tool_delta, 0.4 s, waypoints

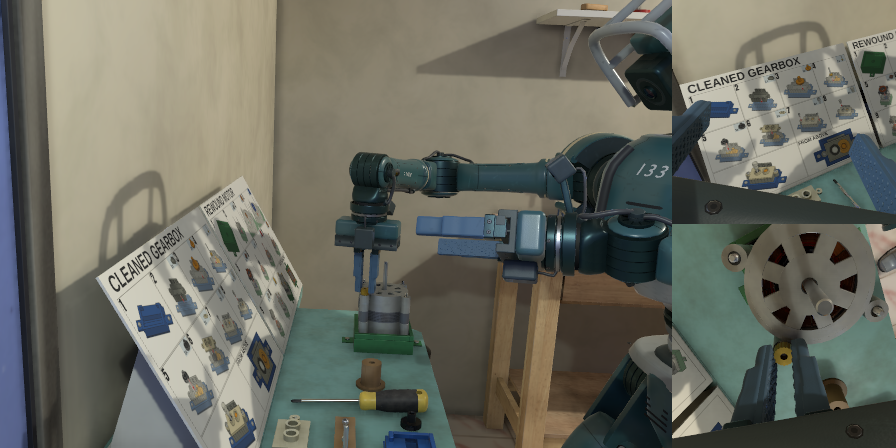R 67 329 1084, 0 100 0, 97 0 -23, 14. L 128 155 716, -93 7 37, 37 38 85, 110. Base. Camera 453, 1 20 98, 100 -4 0

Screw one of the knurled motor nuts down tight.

R500500499500500451515 L500500500 B500500500
